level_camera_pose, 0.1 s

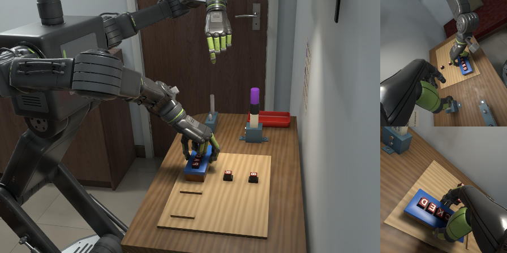R -3 578 966, 0 100 1, 98 0 -21, 52, tips 15 12 124, 24 79 125, 7 79 125, -10 43 57, -22 42 51. L 53 341 1163, 0 100 1, 3 -1 100, 20, tips 15 -22 124, 15 -71 125, 7 -43 74, -10 -40 66, -21 -39 60. Base. Camera 625, -2 44 90, 100 5 0
R499645492500600501598500479052t500500500i500500500m500500500r500500500l500500500 L513585541500600501503499600020t500500500i500500500m500500500r500500500l500500500 B500500500

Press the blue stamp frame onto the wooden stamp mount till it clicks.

R499646492500600500598500479038t504552481i497472493m499473491r500500499 Lr500500499l499500499
